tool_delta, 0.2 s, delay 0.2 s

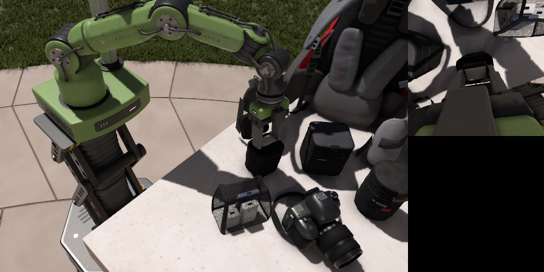R 198 636 605, 9 98 -15, -85 0 -52, 55. Camera 768, 3 72 69, 100 -4 0

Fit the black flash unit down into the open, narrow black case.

R498500508500500500510
